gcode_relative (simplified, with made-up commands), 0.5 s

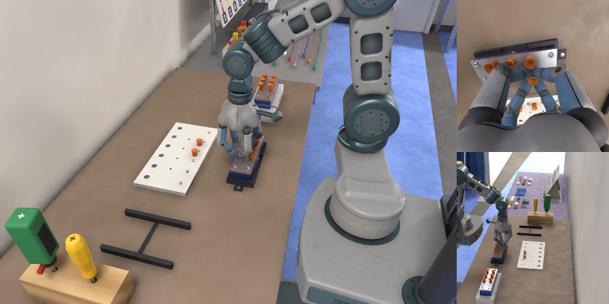R 381 -135 73, 0 -1 -100, 77 64 -1, 10, tips 0 -14 156, 14 0 157, 0 14 157, -14 0 157. Base. Camera 164 562 654, 26 -73 -63, -94 -33 -1

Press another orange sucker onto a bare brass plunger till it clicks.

G91 G1 X0.1 Y-0.3 Z-5.3 A0.0 B0.0 C0.0 S0.0
